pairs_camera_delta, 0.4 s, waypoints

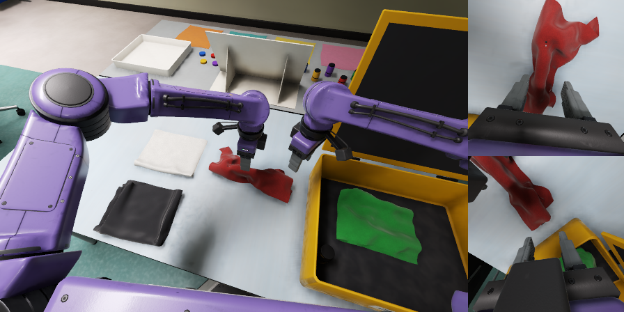R 186 13 586, 1 58 81, 73 -56 39, 46. L 44 8 659, 1 58 81, 27 -78 56, 58. Base. Head 6 54. Camera 644, 0 -58 -81

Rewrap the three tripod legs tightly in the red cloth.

R: position x=-5 y=-12 z=+27 rotation rx=-0.1 ry=-9.8 rz=-13.7 | L: position x=-40 y=-36 z=+1 rotation rx=-0.3 ry=-0.3 rz=+0.4 grip=-8 | base forward=+0 left=+0 turn_left=+0.1
